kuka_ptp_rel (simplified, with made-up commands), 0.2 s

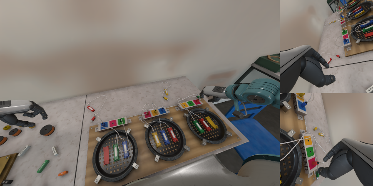R joints 89 111 -99 131 56 -36 -1, 376 -473 111, 18 -36 -91, 88 47 -1, 11, tips 15 28 124, 15 65 125, 6 44 74. L joints 101 84 -92 112 111 -58 -37, 438 329 169, 0 0 -100, -50 86 0, 14, tips 15 -26 124, 15 -67 126, 6 -44 74. Torso joints 263. Base. Head -16 48. Camera 162 -22 523, 64 -18 -74, -27 -96 0

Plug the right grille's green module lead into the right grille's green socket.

R: PTP_REL {A1 2.99, A2 -3.91, A3 -2.73, A4 -0.25, A5 -12.69, A6 -7.21, A7 14.89}
R: GRIP(10.9)
L: GRIP(13.4)
